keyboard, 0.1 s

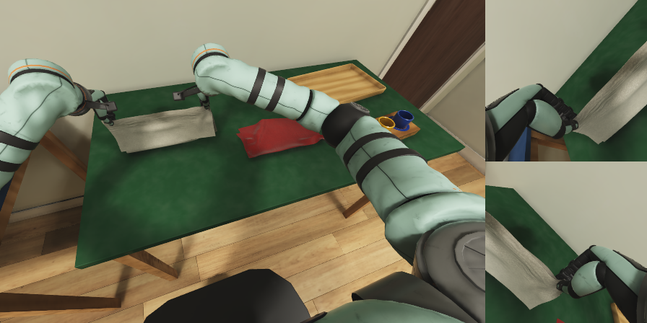R -91 379 472, -3 100 9, -28 -9 96, 0, tips 10 34 103, 18 41 105, 3 46 105. L -331 379 396, -2 100 8, 28 9 -96, 0, tips 13 -30 104, 19 -40 105, 5 -43 105. Base. Camera 531, 4 81 58, 100 -5 0

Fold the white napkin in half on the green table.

R> a3 r10 w13 i1 L> a3 r10 w12 i1
